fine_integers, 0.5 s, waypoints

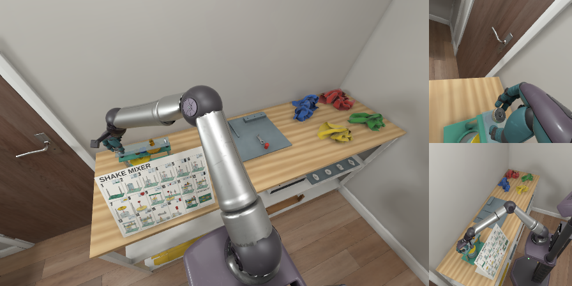R 630 343 225, -1 -3 -100, 73 69 -3, 34, tips 15 22 124, 24 71 125, 6 71 125, -10 39 63, -21 40 57. Base. Camera 16 126 833, 61 -25 -75, -37 -93 0
63044,34349,22455,12435,28831,-518,3404,1508,2222,12429,2405,7118,12544,625,7134,12489,-984,3927,6271,-2133,3952,5713,0,0,0

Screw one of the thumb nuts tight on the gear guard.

63270,34247,22871,-3863,31160,-74,2315,1518,2825,12431,2408,6503,12548,624,6644,12490,-984,4022,6592,-2070,3901,5911,-1,-52,-5
